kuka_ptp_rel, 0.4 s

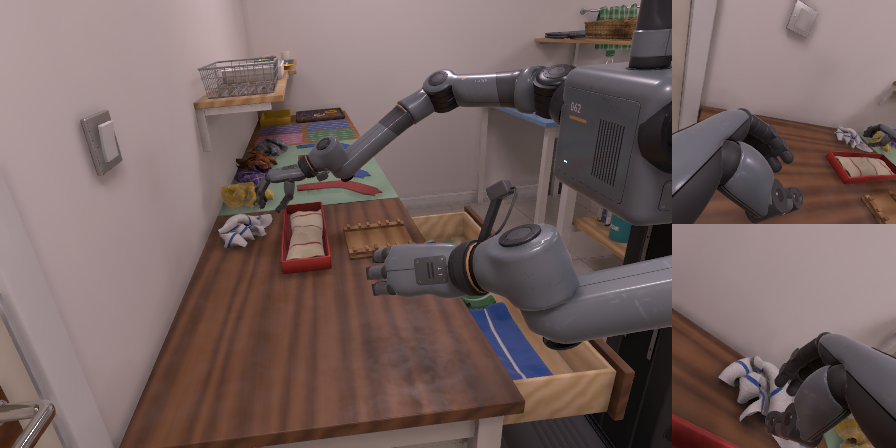R joints 74 65 -103 69 5 -15 110, 790 -356 892, 42 -3 -91, 91 -5 42, 28, tips 17 25 123, 26 69 124, 6 69 124, -15 69 121. L joints 12 99 -36 116 -3 19 152, 531 214 999, 2 -86 -51, -100 -2 0, 28, tips 17 -24 124, 26 -69 125, 6 -69 125, -15 -69 121. Torso joints 598. Base. Camera 632 783 1325, -1 -91 -41, -100 5 -8

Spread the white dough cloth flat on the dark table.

R: PTP_REL {A1 -0.13, A2 -2.16, A3 -0.26, A4 -3.87, A5 -1.21, A6 2.46, A7 -2.17}
R: GRIP(21.7)
R: SET_thumb({thumb_x 0.2, thumb_y 7.8, thumb_z -1.0})
R: SET_index({index_x 0.0, index_y -3.5, index_z 0.2})
R: SET_middle({middle_x 0.0, middle_y -2.1, middle_z 0.0})
R: SET_ring({ring_x 0.5, ring_y -1.0, ring_z 0.0})
L: GRIP(28.7)
